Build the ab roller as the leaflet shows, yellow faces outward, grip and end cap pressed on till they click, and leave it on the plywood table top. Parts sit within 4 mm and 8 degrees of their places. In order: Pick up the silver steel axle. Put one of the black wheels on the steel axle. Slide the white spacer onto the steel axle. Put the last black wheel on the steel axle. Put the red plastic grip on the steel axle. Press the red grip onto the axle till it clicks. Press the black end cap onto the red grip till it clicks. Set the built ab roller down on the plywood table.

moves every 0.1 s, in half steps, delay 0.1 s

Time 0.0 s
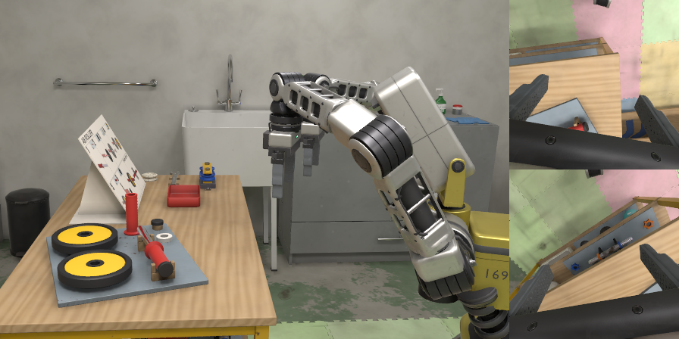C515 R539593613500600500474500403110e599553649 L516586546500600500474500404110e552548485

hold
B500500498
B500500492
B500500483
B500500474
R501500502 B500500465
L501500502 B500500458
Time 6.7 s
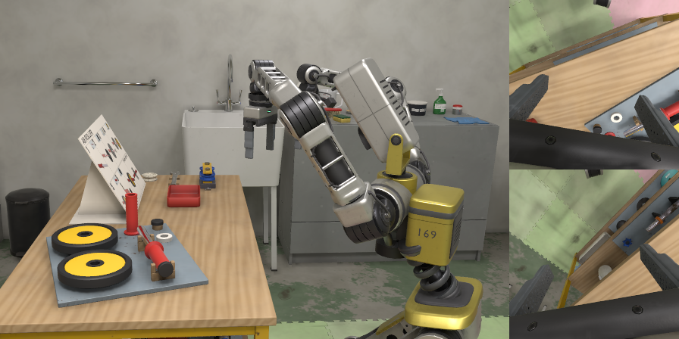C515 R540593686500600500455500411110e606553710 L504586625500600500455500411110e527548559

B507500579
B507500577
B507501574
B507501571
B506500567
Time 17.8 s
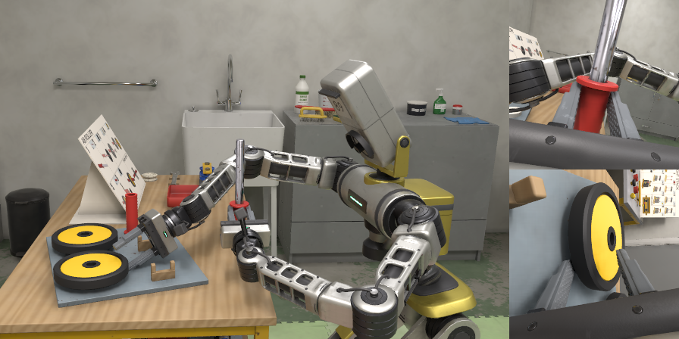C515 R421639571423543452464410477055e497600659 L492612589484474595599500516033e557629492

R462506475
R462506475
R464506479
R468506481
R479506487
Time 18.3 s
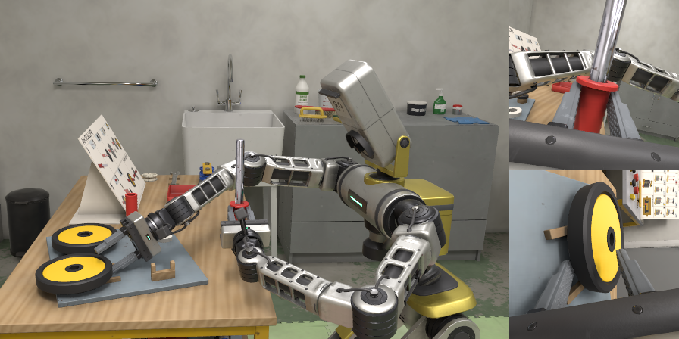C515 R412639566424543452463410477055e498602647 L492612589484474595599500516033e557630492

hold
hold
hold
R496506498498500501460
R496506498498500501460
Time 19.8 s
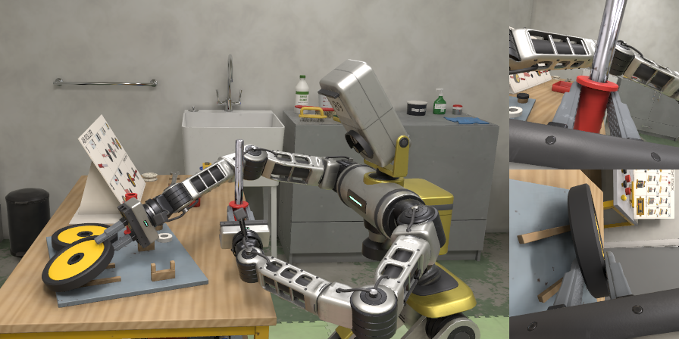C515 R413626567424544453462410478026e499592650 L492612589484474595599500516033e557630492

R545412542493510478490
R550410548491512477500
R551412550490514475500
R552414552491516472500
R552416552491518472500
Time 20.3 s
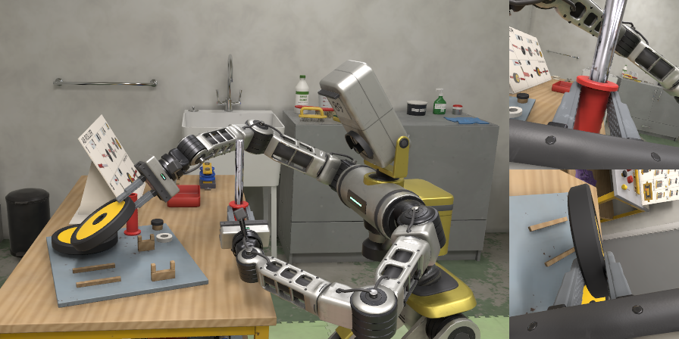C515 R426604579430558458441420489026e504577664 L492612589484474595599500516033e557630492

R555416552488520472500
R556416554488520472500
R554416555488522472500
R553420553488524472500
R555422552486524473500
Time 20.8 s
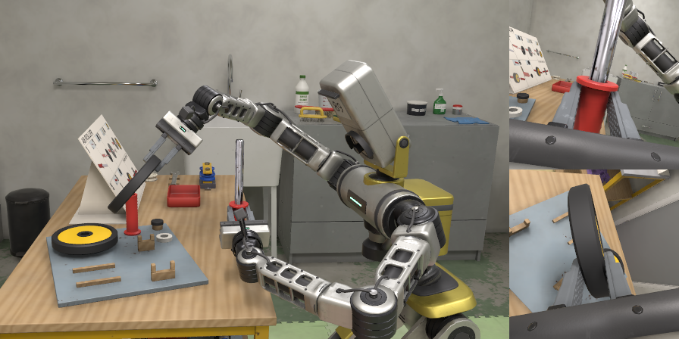C515 R441582594441572464421439508026e511567670 L492612589484474595599500516033e557630492

R555424552488524475500
R552426552488526475500
R551428550488528475500
R553432549486528476500
R551434547484528477500e532468507
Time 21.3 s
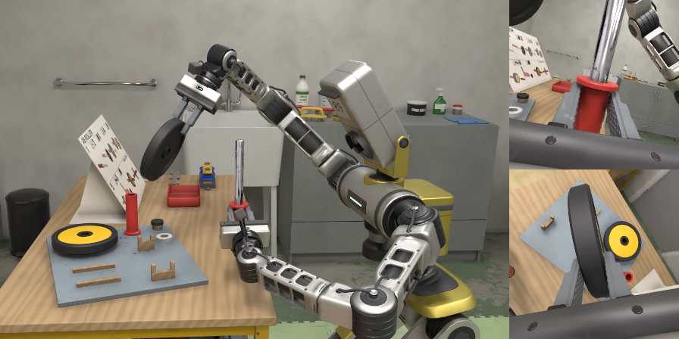C515 R454565606451581467413461531026e517560672 L492612589484474595599500516033e557630492

R549438547484528480500e532470507
R549442544484528480500
R547446541482528481500
R545450537480526482500
R542456534479526483500
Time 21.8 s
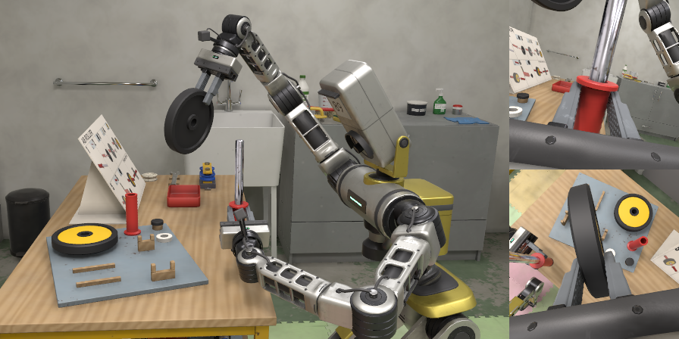C515 R469547619461585465420487559026e526552674 L492612589484474595599500516033e557630492

R539462529476524482500
R533470524473522485500
R531476520471520486500
R526484514470516484500
R523488509468512485500
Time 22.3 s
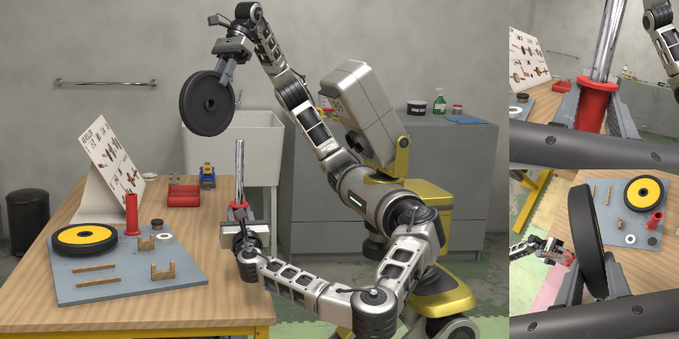C515 R478539626465581452435516574026e529552683 L492612589484474595599500516033e557630492

R518496502468510485500
R516500499467508484500
R514504495466504482500
R510508493466502482500
R508512490468500481500
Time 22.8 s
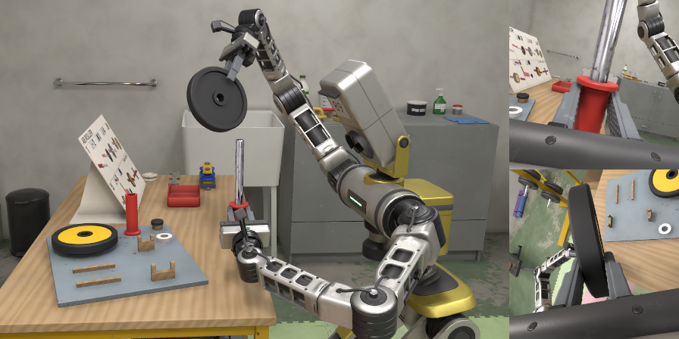C515 R483539626472569434445545570026e528558694 L492612589484474595599500516033e557630492

R507514488468498481500
R505516487468494478500e493538536
R504518485470492477500
R502520482471492479500
R501522480473492477500
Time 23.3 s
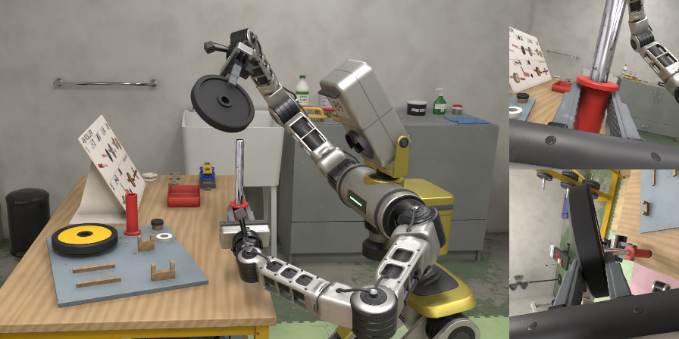C515 R484543623487551415455573551026e526569704 L492612589484474595599500516033e557629492

R501524480473490475500
R500524478473488475500
R499526477476486475500
R498528475478486474500
R496530473478486474500
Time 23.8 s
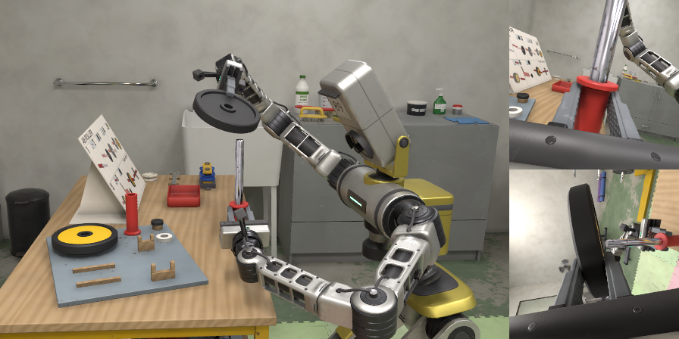C515 R484551616508527404473593524026e520582708 L492612589484474595599500516033e557629492

R497532471478484474500
R498530468479482473500
R498530465483484475500
R499526462487488480500
R502520464490490485500
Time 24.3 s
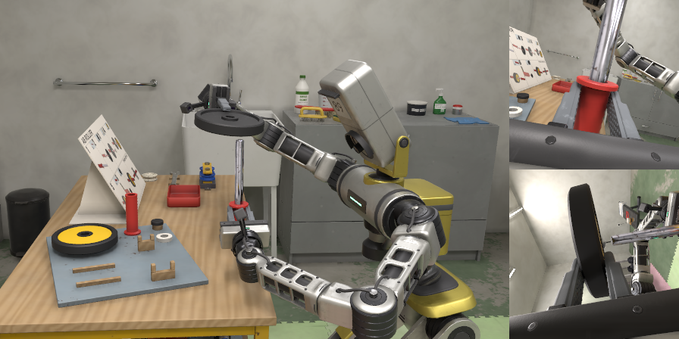C515 R483558608524507403493600505026e514590706 L492612589484474595599500516033e557629492

R503510476
hold
R502498499498500501500
hold
hold
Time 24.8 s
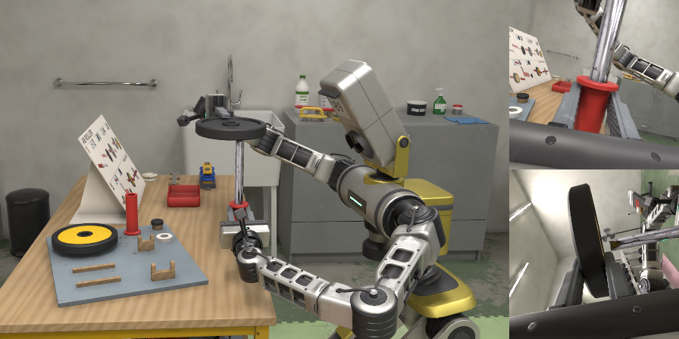C515 R483561603529501404499600500026e511593703 L492612589484474595599500516033e557630492

R514502495499500498500
R526508492
R526510492
R519512492
R510512493500498500500
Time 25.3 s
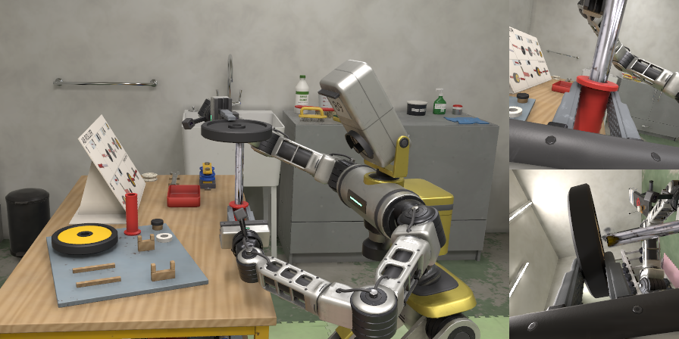C515 R488563601529500404500600500026e513594705 L492612589484474595599500516033e557630492

R505512497
R502512499
R500512500
R500508500
hold
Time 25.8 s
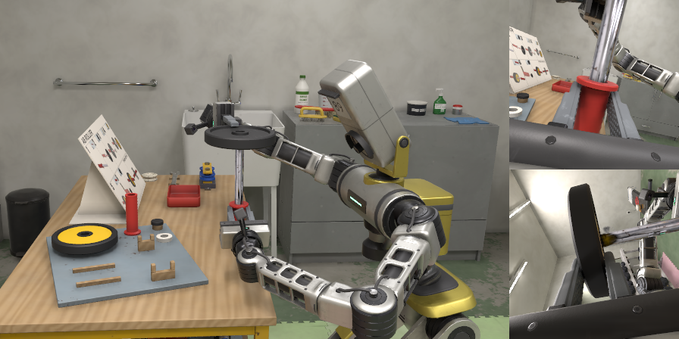C515 R489566601530501405500600500026e513596705 L492612589484474595599500516033e557629492

hold
R500524500e507504510
R500552500e507518514
R500572500
R500584500
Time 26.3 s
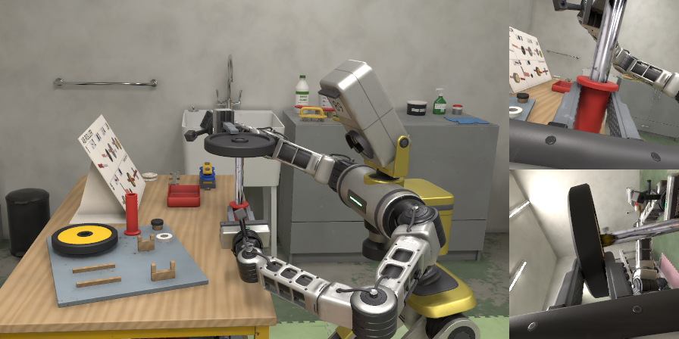C515 R489572601530500405499600500026e513597707 L492612589484474595599500516033e557630492

R498588501
R500588500
R500580500
R501570502
R500552500
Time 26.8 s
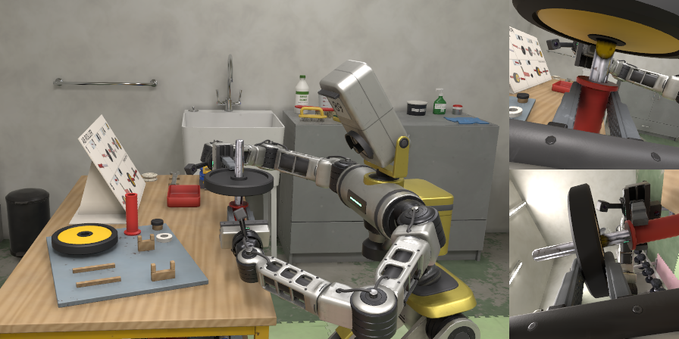C515 R489597601530500405499600500026e515610710 L492612589484474595599500516033e557630492

R500534500
R500516500
hold
hold
R500500500500502500538
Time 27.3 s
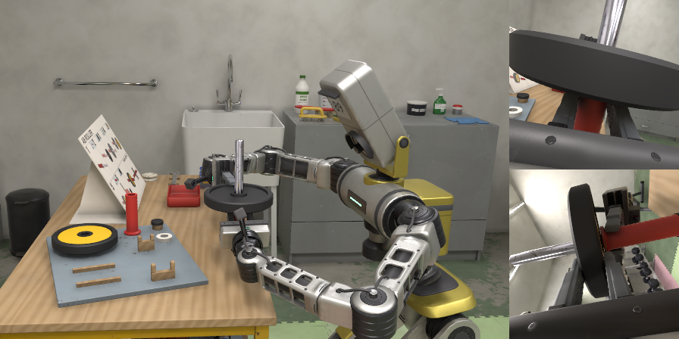C515 R489604601530501405499600500026e515612711 L492612589484474595599500516033e557630492

hold
R501500502
hold
R499500503
R497500514
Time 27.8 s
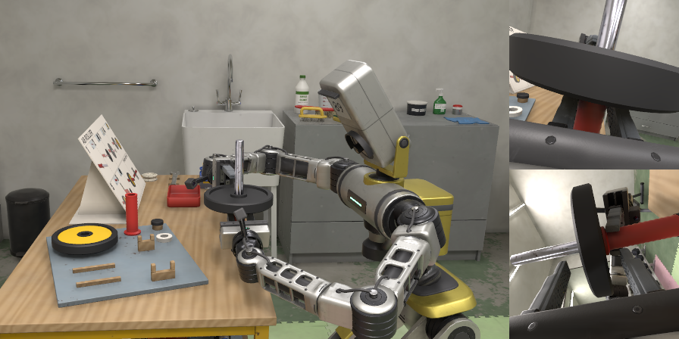C515 R489604601529501404499600500064e515612711 L492612589484474595599500516033e557630492

R491500530
R485500546
R481502557501500504500
R475508553506504515500e519488521
R472514541512506525500
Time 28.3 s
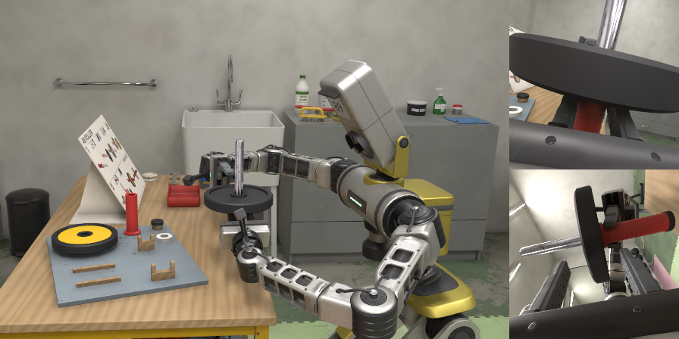C515 R485604612528502404497600501064e520611716 L492612589484474595599500516033e557629492

R470518527514506531500
R471520522515506533500
R474518518515506533500
R472516516515506533500
R472516516515506533500
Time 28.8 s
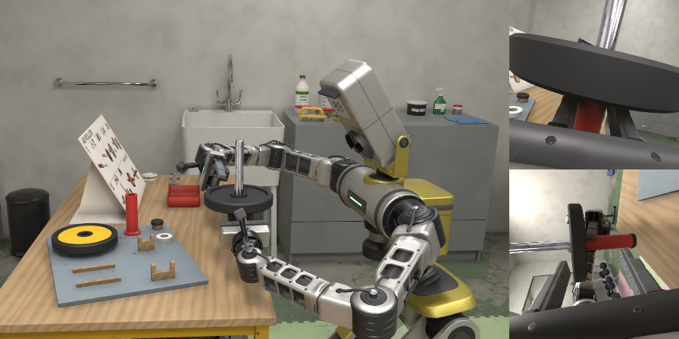C515 R478609618520520404471595514064e521609717 L492612589484474595599500516033e557629492

R474518515515504533500
R474518515515504533500
R474516515516504530500
R472516516516502530500
R471516517517502532500
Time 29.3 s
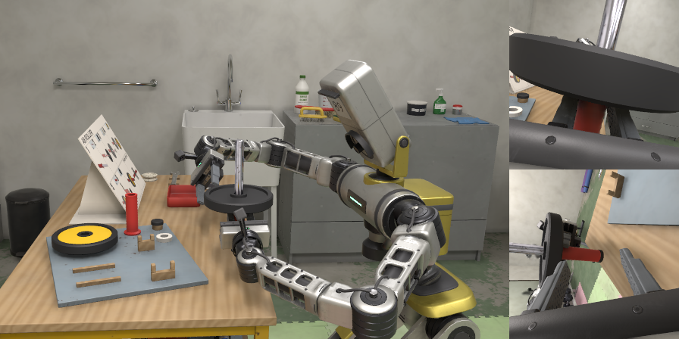C515 R470613622507538408445578528064e522607717 L492612589484474595599500516033e557629492

R470518516517502532500
R471518515517500532500
R471518517519500531500
R469516519519500531500
R469516519519500531500
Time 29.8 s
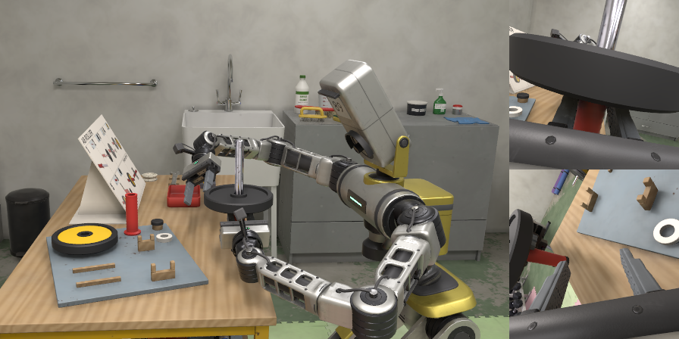C515 R461619628491554416423550540064e522605717 L492612589484474595599500516033e557629492

R468518517519500531500
R466518518519500531500
R465520519519498531500
R465522516519498531500e499494498
R465524512516500528500e499494498
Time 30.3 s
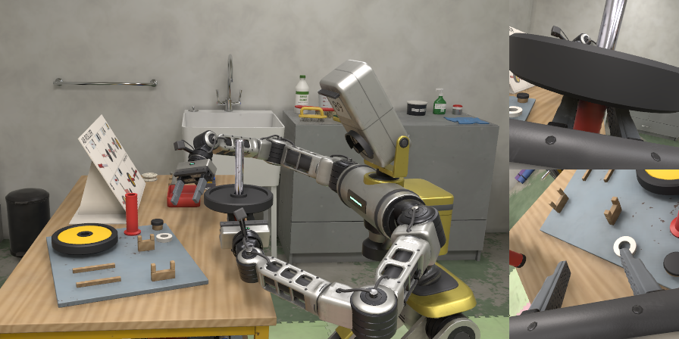C515 R452624633474563426413518545064e521604717 L492612589484474595599500516033e557630492

R469526504513500523500
R476528497510500515500
R488520496
hold
hold
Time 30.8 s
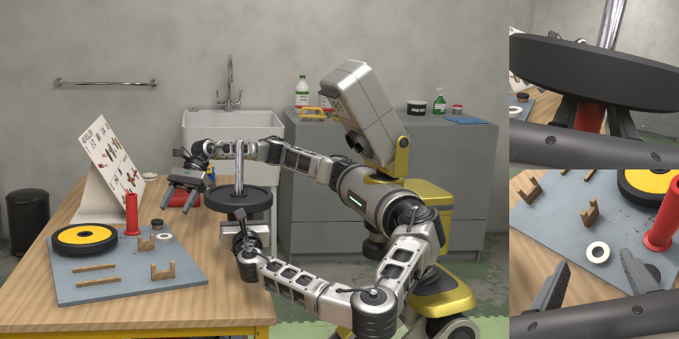C515 R446630633465565432411501546064e520605716 L492612589484474595599500516033e557629492

hold
R500498500
R499500498
R493514490
R488530479501500502500
R485538471
R485540471
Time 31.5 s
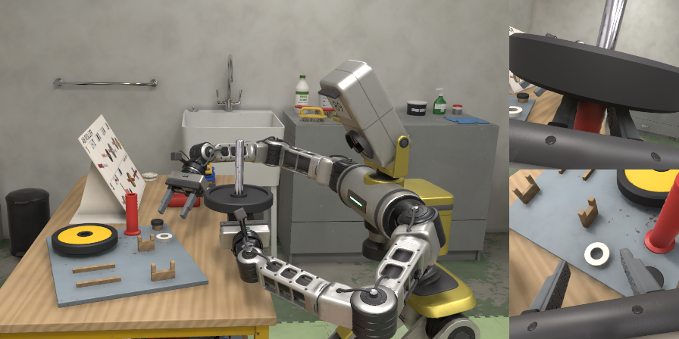C515 R444634630465565433411500546064e517606713 L492612589484474595599500516033e557629492

R486540473498500501500
R486540476
R488534479
R492526484
R496514493
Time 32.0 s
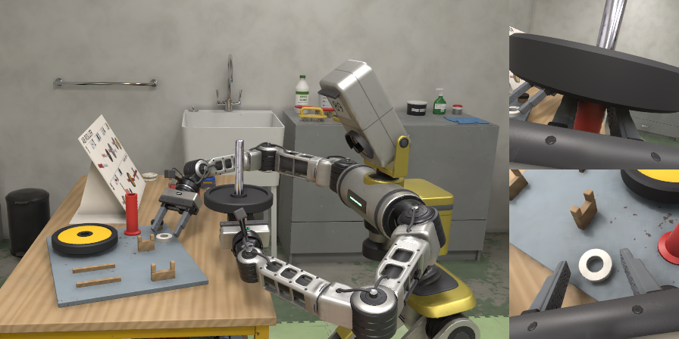C515 R440644624465564432411500546064e514609709 L492612589484474595599500516033e557629492

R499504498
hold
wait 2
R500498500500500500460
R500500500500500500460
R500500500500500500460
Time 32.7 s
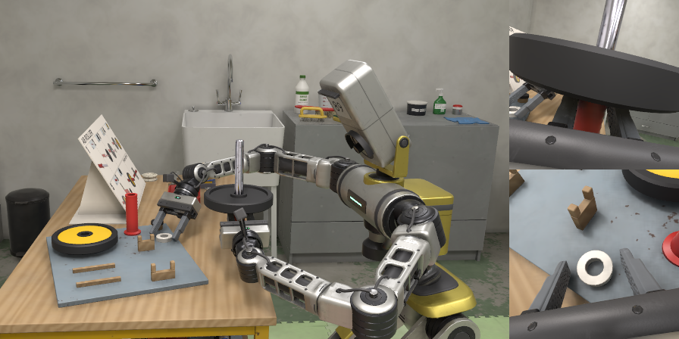C515 R440645623465564432411500546056e513610708 L492612589484474595599500516033e557630492

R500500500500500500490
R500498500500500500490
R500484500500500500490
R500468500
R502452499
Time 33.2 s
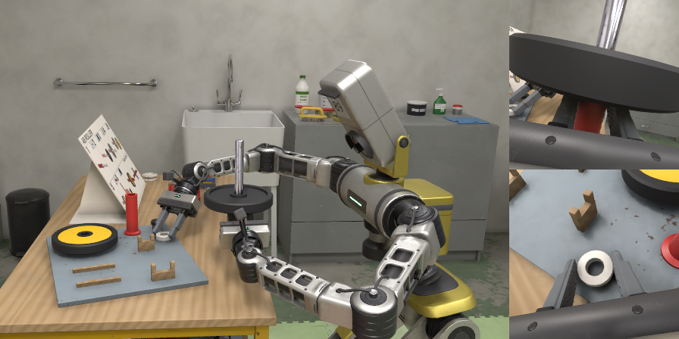C515 R440643623465564432411500546042e513609708 L492612589484474595599500516033e557630492

R504440499
R511424498500498500500e502466499
R520412491500494500500
R535406484502490499500
R547406480502488499500
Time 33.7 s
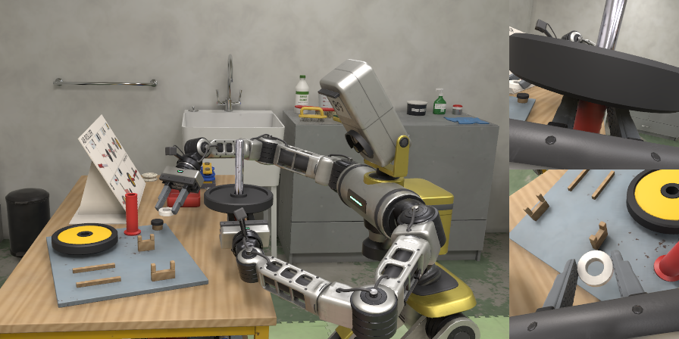C515 R444621621468565431409500542042e513600708 L492612589484474595599500516033e557629492

R554406476501486502500
R557410471500486500500
R561414466502484499500
R565414463500484500500
R566416462500484500500e501458480
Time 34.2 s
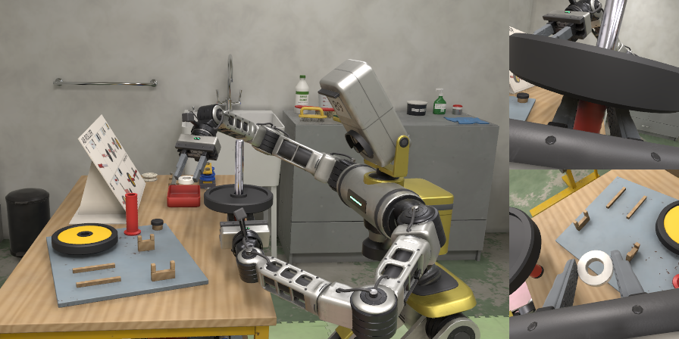C515 R459599614476565428405499531042e513593705 L492612589484474595599500516033e557629492

R567420459500484500500e500454476
R566420455500486500500
R565422453499486498500
R566426451499486498500
R566428448498486501500
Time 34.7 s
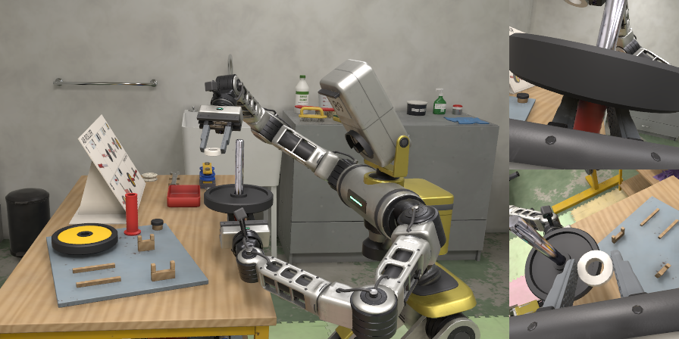C515 R479575600488565425401500516042e512579695 L492612589484474595599500516033e557629492

R562430446498486501500
R557438445497486499500
R543454446499490498500
R527470455500494500500
R514486474
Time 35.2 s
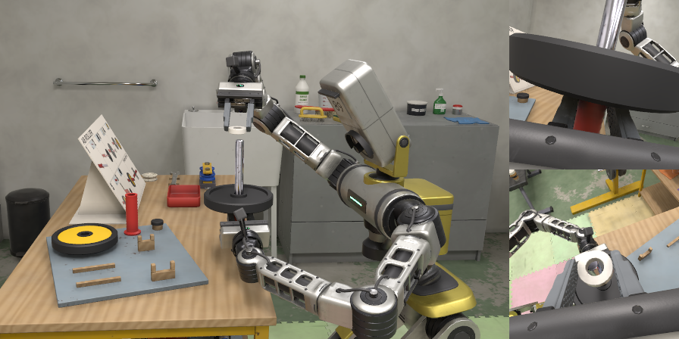C515 R491561587495565424400500506042e512570684 L492612589484474595599500516033e557629492

R504496492
R500498500
hold
R500502500
R500508500
R497516499500502500500
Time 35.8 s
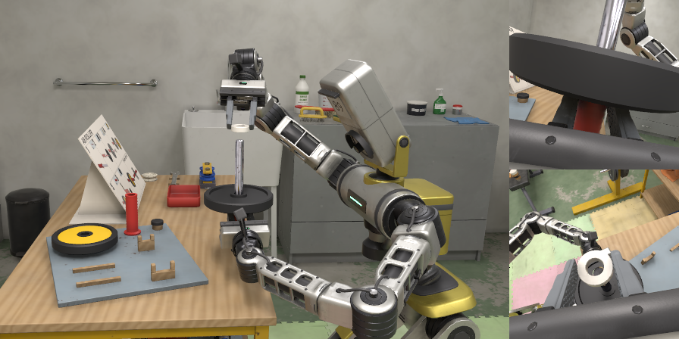C515 R492560585496565424400500505042e512569681 L492612589484474595599500516033e557629492

R497520499
R500520500
R502518499
R500516500
R500518500e504502509
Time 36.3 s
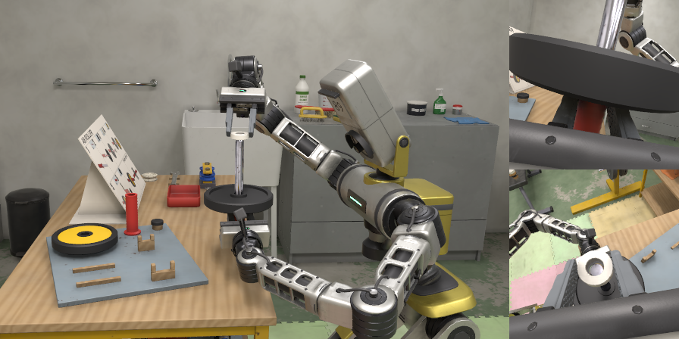C515 R492565585495565424400500506042e511571683 L492612589484474595599500516033e557629492

R500526500e502506513
R502546499
R500570500
R498584501
R499586503
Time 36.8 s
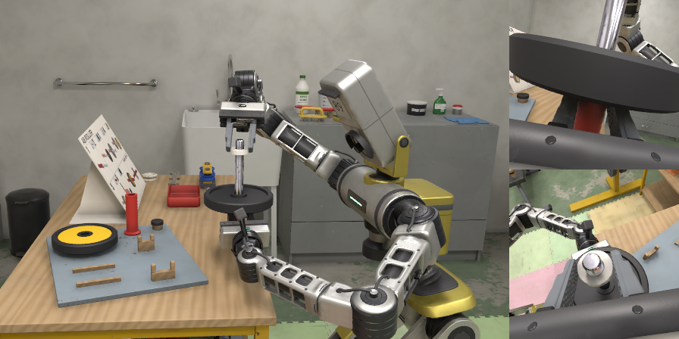C515 R492576585495565424400500506042e510575688 L492612589484474595599500516033e557629492

R501582502
R500572500
R500554500
R500536500
R500518500
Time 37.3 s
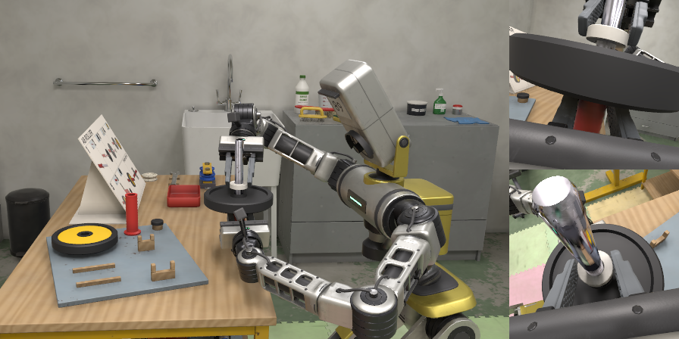C515 R492596585495565424400500506042e509585693 L492612589484474595599500516033e557629492

hold
hold
hold
R500498500500500500514
hold
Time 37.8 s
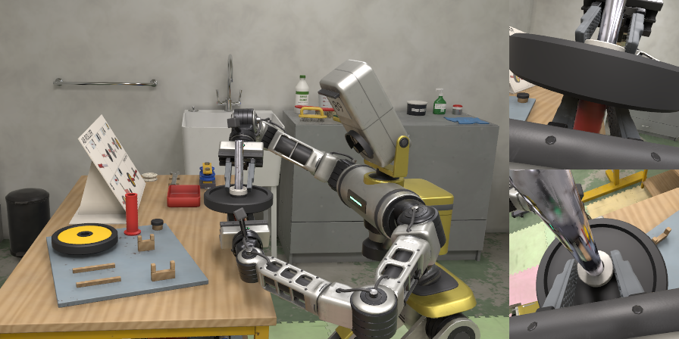C515 R492599585495565424400500506043e508586694 L492612589484474595599500516033e557629492

hold
hold
R502494506
R502486518
R502474532
R503462544e521490527
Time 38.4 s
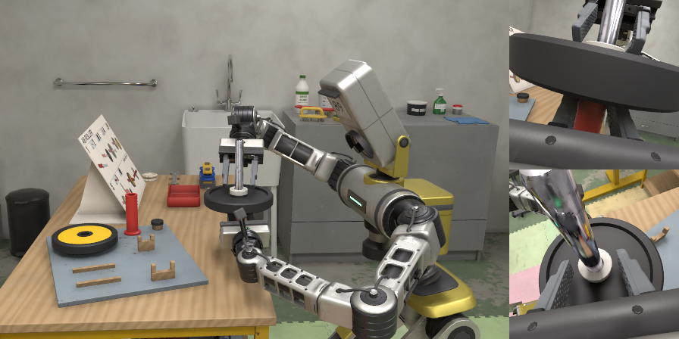C515 R492596587495565424400500506056e509586695 L492612589484474595599500516033e557629492

R485468553504504507500
R452490561511510519500
R426514558515512526500
R417530549517514529500
R415538538516514530500
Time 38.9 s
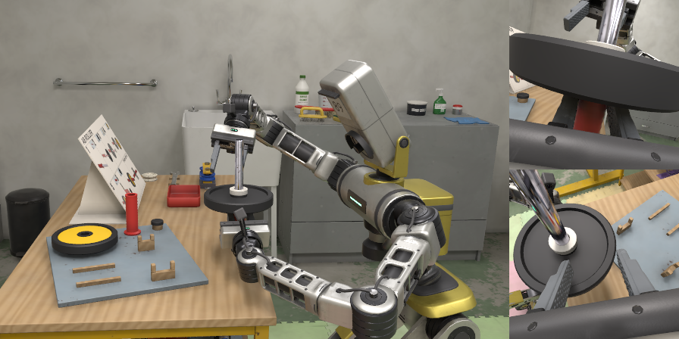C515 R481594602480569430402485513056e514585702 L492612589484474595599500516033e557630492

R414542534519512531500
R415544531519512531500
R419544526520512533500e497504499
R422544524520510533500e497500495
R424542520521508531500
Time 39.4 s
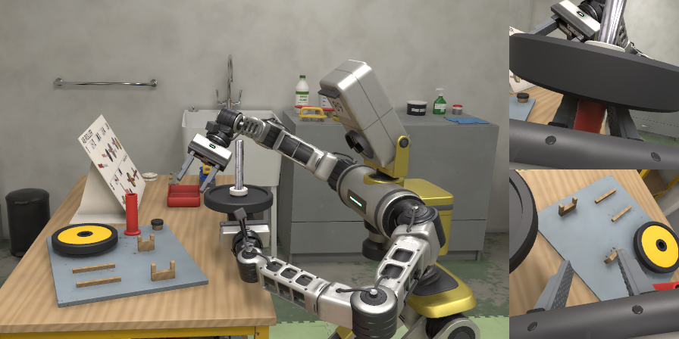C515 R458605611452570446413454518056e514587703 L492612589484474595599500516033e557629492

R426542516521508531500
R430542514521508531500
R435540511521508531500
R438538508520508530500
R441536506520506530500
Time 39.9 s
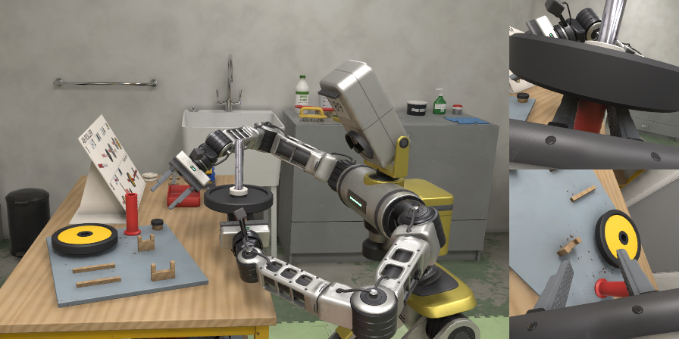C515 R438617615430561464431428511056e510589699 L492612589484474595599500516033e557630492

R443536505523506530500
R446536503525506529500
R450534500524508528500
R453532498520506523500e480512463
R459532496516504516500
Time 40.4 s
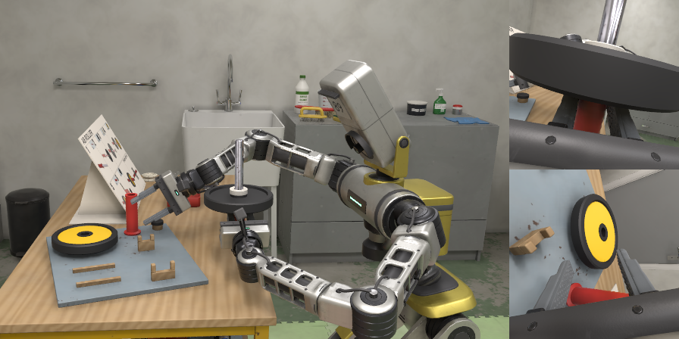C515 R422627616413546482454411496056e504594689 L492612589484474595599500516033e557629492

R472522497510504510500
R487510499
hold
hold
hold
R492518498
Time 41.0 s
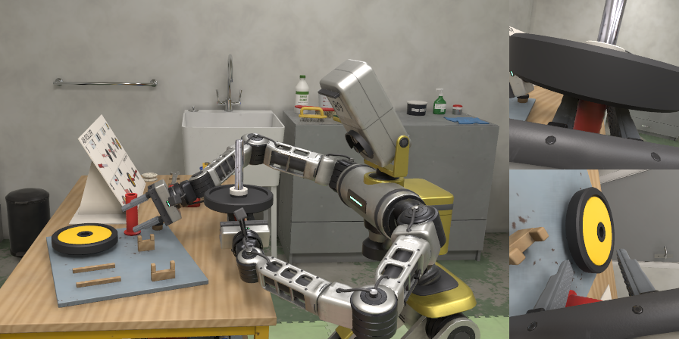C515 R418630615411542485458409493056e502596686 L492612589484474595599500516033e557629492

R483536497
R475540495
R469532494
R464522493
R461514493
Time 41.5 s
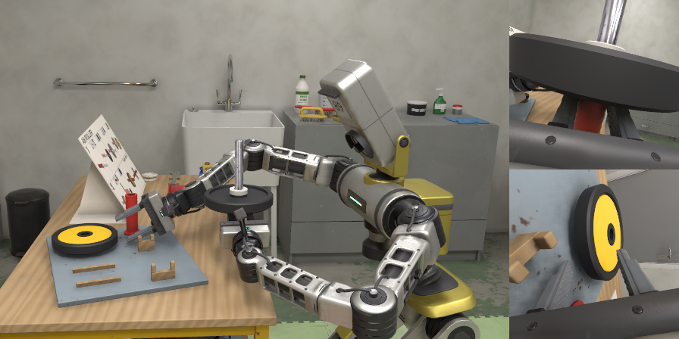C515 R412639614411542485458409493056e499601681 L492612589484474595599500516033e557629492

R460506491
R458504492
R455504494
R458504495
R458504495
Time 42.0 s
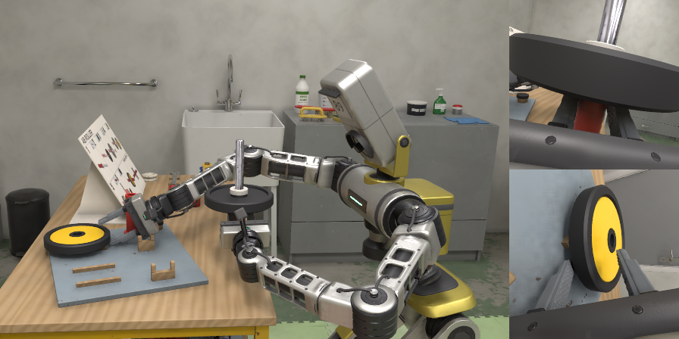C515 R402639612411543485458409493056e498603674 L492612589484474595599500516033e557629492

R457504493
R461504493
R464504493
R476504497498500501500
hold
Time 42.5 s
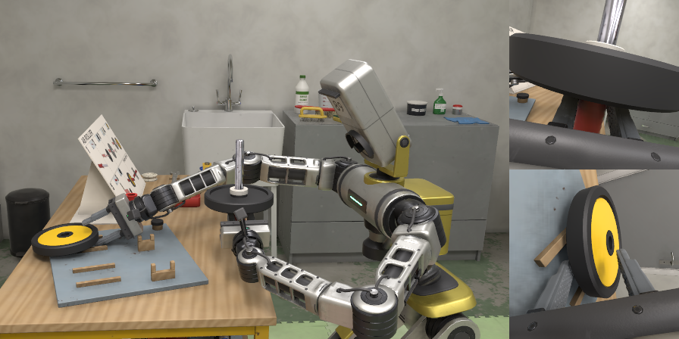C515 R392639610411543485458410493056e496606663 L492612589484474595599500516033e557629492

hold
hold
hold
R497504499500500500460
R497504499500500500460
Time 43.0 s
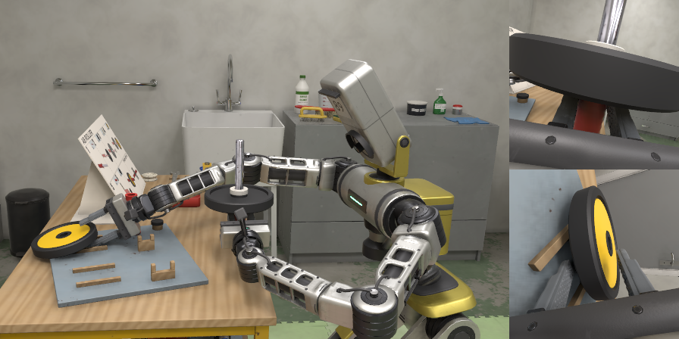C515 R391639610411543485458410493053e496606662 L492612589484474595599500516033e557629492

R497500499499500503462
hold
R504498502499500496500
R508484504
R512468504e501468509
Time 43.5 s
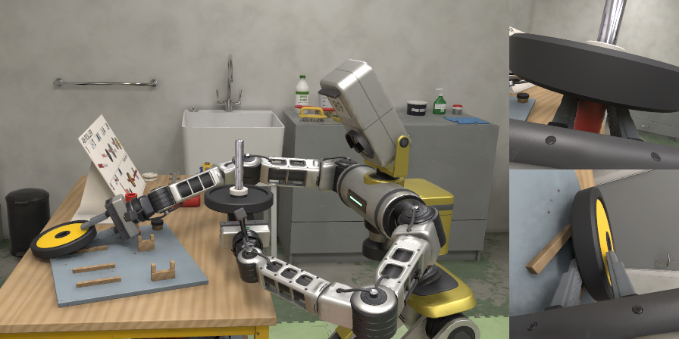C515 R390638610410541484460409491030e496605663 L492612589484474595599500516033e557629492

R516456502e503466512
R520446501e508462519
R524436500498498497500e508460526
R532416498499490503500
R546408493499484506500
